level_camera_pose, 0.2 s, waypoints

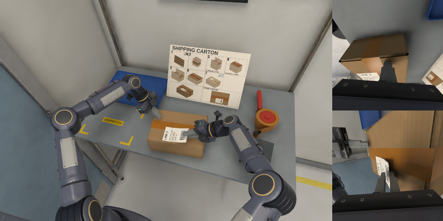R 9 847 496, -82 54 19, 53 84 -13, 10. L -128 852 616, 41 88 -22, 48 0 88, 0. Base. Camera 1832, -8 79 60, 99 10 0
R502712374418554519553584487010 L468713404541588478548500588000 B500500500

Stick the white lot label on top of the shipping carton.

R505711373419555519554583486010 L468714404541588477548500588000
